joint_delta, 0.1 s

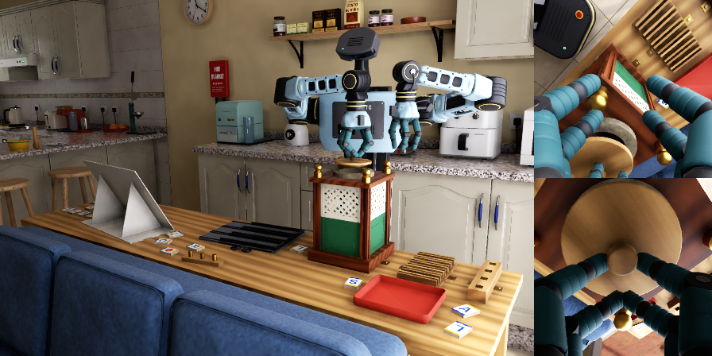R joints 108 -1 -92 66 -73 94 126, 478 65 335, 0 0 -100, -52 86 0, 18, tips 19 -17 129, 19 17 130, -19 5 126, -19 -5 126. L joints 111 55 -88 113 109 -103 -87, 411 202 358, 0 0 -100, 84 54 0, 38, tips 18 27 131, 19 -27 131, -19 -27 131, -19 27 131. Torso joints 718. Base. Camera 1883 338 556, -91 -37 -20, -37 93 -2

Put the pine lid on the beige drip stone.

R498502499505499497502485t500522489i500463475m500478485r500522485 L500500500500500500500499t500500500i500500500m500500500r500500500 B500500500
